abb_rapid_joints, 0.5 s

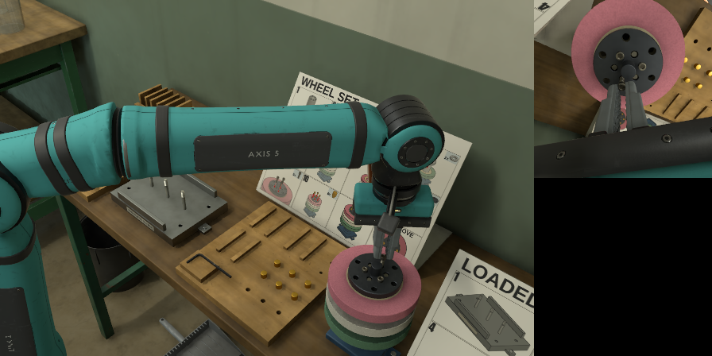R joints 57 2 91 0 87 -79, 399 -520 1027, 0 -1 -100, -37 93 -1, 8. Base. Camera -211 -608 1644, 70 34 -62, 44 -90 0
MoveAbsJ [56.9,1.9,90.6,-0.2,86.7,-78.7], vmax, fine, tool0;
g_MoveTo 8.4;
Set_base [0.0,0.0,0.0];

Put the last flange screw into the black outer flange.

MoveAbsJ [56.9,1.7,92.4,-0.3,84.8,-78.7], vmax, fine, tool0;
g_MoveTo 0.0;
Set_base [0.1,0.2,0.0];
